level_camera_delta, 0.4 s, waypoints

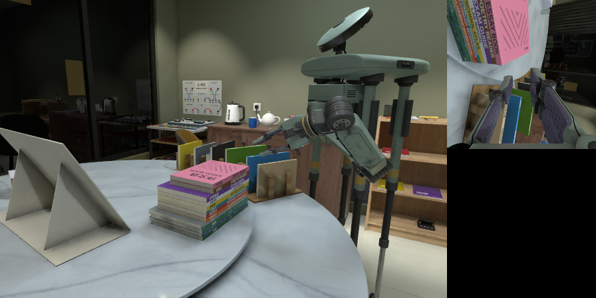R 125 176 867, -73 47 50, -35 -88 31, 28. Base. Camera 379, 0 21 98, 100 -1 0

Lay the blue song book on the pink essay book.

R534514604462518465500 B500500500
